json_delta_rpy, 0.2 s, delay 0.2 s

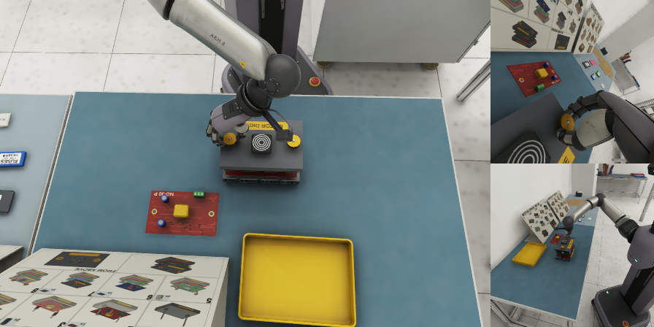R 413 -379 122, 0 0 -100, -34 -94 0, 20, tips 13 23 104, 20 56 106, 5 56 105, -9 34 53. Base. Camera 717 -472 775, -34 13 -93, 47 88 -5

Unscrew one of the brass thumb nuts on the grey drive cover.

{"arm": {"position": {"x": 0.0, "y": 1.3, "z": 0.3}, "rotation": {"roll": 0.1, "pitch": 0.1, "yaw": 17.6}, "grip": 0.06, "thumb": {"thumb_x": -0.3, "thumb_y": 3.8, "thumb_z": -0.9}, "index": {"index_x": -0.2, "index_y": -1.2, "index_z": -0.4}, "middle": {"middle_x": -0.1, "middle_y": -1.0, "middle_z": 0.6}, "ring": {"ring_x": 0.0, "ring_y": -0.1, "ring_z": -1.2}}}
